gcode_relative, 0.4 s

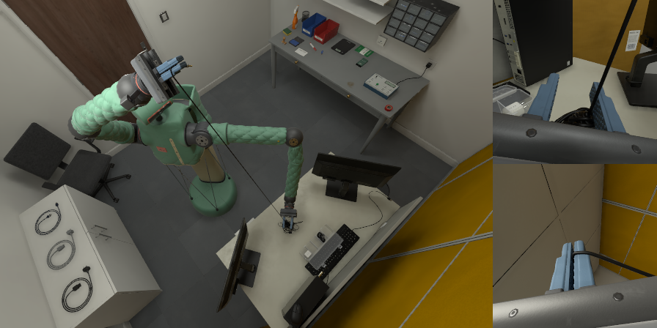R 461 484 1479, 15 83 53, 49 40 -77, 2. L 515 787 172, 100 -8 -2, -8 -97 -22, 40. Camera 869 700 1815, -45 -13 -89, -8 99 -10

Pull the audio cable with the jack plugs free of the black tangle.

T1 G91 G1 X-1.1 Y-14.2 Z6.5 A0.0 B0.0 C0.0 S0.0
T2 G91 G1 X-0.3 Y1.1 Z-1.5 A0.0 B0.0 C0.0 S39.7
